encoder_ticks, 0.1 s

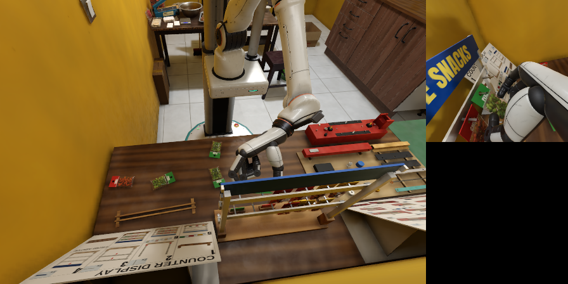R joints -14 29 111 107 -64 37, 745 -50 233, 80 -14 -58, -14 -99 4, 25, tips 24 34 155, 24 96 157, 9 64 89, -14 61 79, -31 59 72. Torso joints 573. Base. Camera 940 -200 743, -60 9 -79, 13 99 1
1892,2378,3313,3266,1317,2471,25,24,34,155,24,96,157,9,64,89,-14,61,79,-31,59,72,573,0,0,2048

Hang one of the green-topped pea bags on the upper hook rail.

1894,2383,3305,3264,1319,2468,10,24,41,153,25,89,154,9,64,89,-15,61,79,-30,59,73,573,0,0,2048
